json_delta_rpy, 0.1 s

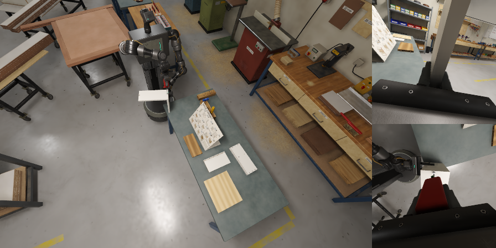R 528 -44 431, 0 0 -100, 99 -13 0, 42. L 519 -37 125, 92 -40 1, -40 -92 -1, 16. Base. Camera 1546 -411 1575, -41 25 -88, 47 88 4

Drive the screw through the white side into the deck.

{"right": {"position": {"x": -0.1, "y": 0.2, "z": -0.8}, "grip": 0.29}, "left": {"grip": 0.00}}
